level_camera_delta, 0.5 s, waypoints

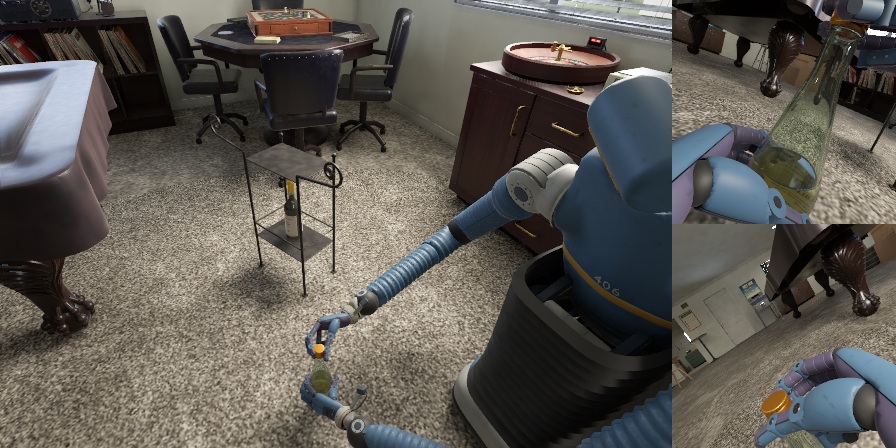R -37 986 659, -22 21 -95, -97 -6 21, 23, tips 13 27 146, 23 66 143, 5 63 144, -9 33 61. L -33 1161 679, -7 41 91, 99 11 3, 74, tips 15 -2 146, 23 -89 142, 6 -91 143, -10 -95 138. Camera 1270, 0 60 80, 100 0 0

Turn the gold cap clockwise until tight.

R498501499501565500484t504535494i496471488m500476486r500502497 L500500499500499500485t500467501i498529495m500518496r501508500
